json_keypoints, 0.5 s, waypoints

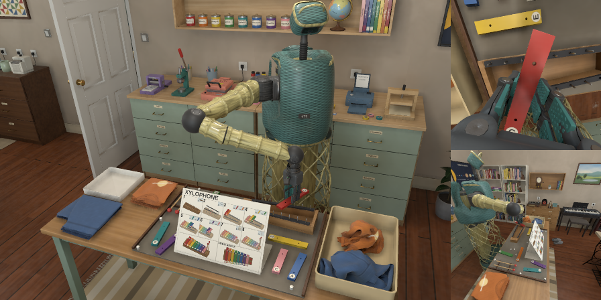R 525 -89 173, -1 -1 -100, -72 -69 1, 32. Base. Camera 2045 -275 1266, -87 -7 -48, -5 100 -5
{"arm": {"points": [526.0, -87.5, 292.6, 544.1, -70.7, 172.3, 506.3, -106.7, 172.9]}, "base": [0.0, 0.0, 0.000]}

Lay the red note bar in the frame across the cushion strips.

{"arm": {"points": [546.0, -14.2, 257.4, 549.5, -5.9, 137.4, 542.4, -24.6, 137.5]}, "base": [0.1, -0.1, 0.000]}
